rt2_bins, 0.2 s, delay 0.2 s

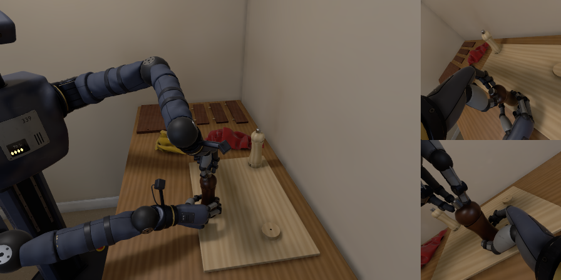R 612 239 934, -10 93 -36, 99 11 1, 39, tips 16 17 124, 25 71 125, 7 73 125, -10 43 56, -22 42 51. L 610 242 1044, 0 0 -100, 9 -100 -1, 27, tips 15 -26 124, 24 -68 125, 6 -68 125, -10 -40 66, -22 -39 59. Base. Camera 929 -285 1537, -43 74 -52, 86 50 -1

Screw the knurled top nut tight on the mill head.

0 128 128 128 128 128 128 190 128 128 128 128 128 128 128 128 128 128 128 128 128 128 128 128 128 128 128 128 128 215 128 127 128 128 130 128 128 130 128 128 128 128 128 128 128 128 128 128
